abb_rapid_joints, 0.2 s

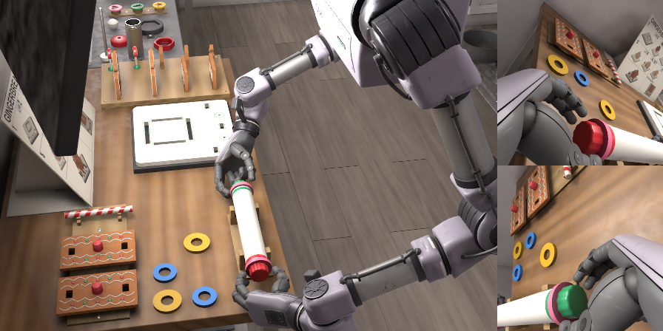R joints -37 24 106 86 -50 23, 207 -181 916, -10 97 -20, 79 -5 -62, 49, tips 15 15 124, 23 79 125, 5 79 125, -11 40 66, -27 38 59. L joints -32 13 101 93 -52 -10, 227 107 918, -12 -96 -25, -97 6 23, 49, tips 15 -15 124, 23 -78 125, 5 -79 125, -11 -40 66, -27 -38 59. Torso joints 651. Base. Camera 459 1032 1926, -17 -77 -61, -98 22 0
T_ROB_R: MoveAbsJ [-36.5,24.0,105.8,86.3,-49.9,23.4], vmax, fine, tool0;
T_ROB_R: g_MoveTo 49.0;
T_ROB_R: Set_thumb [14.9,14.9,124.0];
T_ROB_R: Set_index [23.4,79.0,125.1];
T_ROB_R: Set_middle [5.0,78.9,125.1];
T_ROB_R: Set_ring [-11.3,39.8,65.6];
T_ROB_R: Set_little [-27.1,37.7,59.0];
T_ROB_L: MoveAbsJ [-31.6,13.0,100.8,92.8,-52.3,-10.1], vmax, fine, tool0;
T_ROB_L: g_MoveTo 48.5;
T_ROB_L: Set_thumb [15.2,-15.0,124.5];
T_ROB_L: Set_index [23.3,-78.5,125.4];
T_ROB_L: Set_middle [5.0,-78.6,125.1];
T_ROB_L: Set_ring [-11.3,-40.2,65.5];
T_ROB_L: Set_little [-27.1,-37.7,59.0];
Set_torso [651.3];
Set_base [0.0,0.0,0.0];

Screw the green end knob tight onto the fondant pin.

T_ROB_R: MoveAbsJ [-37.6,27.5,106.9,89.5,-48.4,23.7], vmax, fine, tool0;
T_ROB_R: g_MoveTo 48.6;
T_ROB_R: Set_thumb [14.3,15.0,123.7];
T_ROB_R: Set_index [23.6,78.1,125.1];
T_ROB_R: Set_middle [5.0,78.7,125.1];
T_ROB_R: Set_ring [-11.4,39.8,65.5];
T_ROB_R: Set_little [-27.2,37.7,59.1];
T_ROB_L: MoveAbsJ [-32.4,15.7,102.5,94.8,-51.5,-9.0], vmax, fine, tool0;
T_ROB_L: g_MoveTo 48.3;
T_ROB_L: Set_thumb [15.5,-15.0,124.4];
T_ROB_L: Set_index [23.0,-79.2,125.4];
T_ROB_L: Set_middle [5.0,-78.5,125.0];
T_ROB_L: Set_ring [-11.4,-40.3,65.5];
T_ROB_L: Set_little [-27.1,-37.8,59.4];
Set_base [0.1,0.0,0.0];
